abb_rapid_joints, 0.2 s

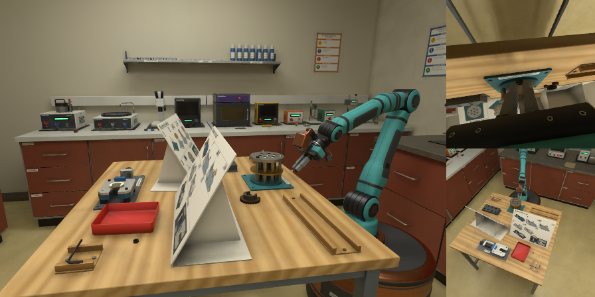R joints -37 -29 137 -13 26 17, 436 250 907, 64 35 -68, -48 88 0, 12. Base. Camera 587 1414 1262, 15 -96 -23, -99 -15 0
MoveAbsJ [-36.6,-29.0,136.5,-13.1,26.2,16.9], vmax, fine, tool0;
g_MoveTo 11.9;
Set_base [0.0,0.0,0.0];

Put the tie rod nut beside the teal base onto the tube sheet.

MoveAbsJ [-36.4,-30.0,129.8,-9.7,33.9,12.9], vmax, fine, tool0;
g_MoveTo 0.0;
Set_base [-0.2,-0.1,0.0];
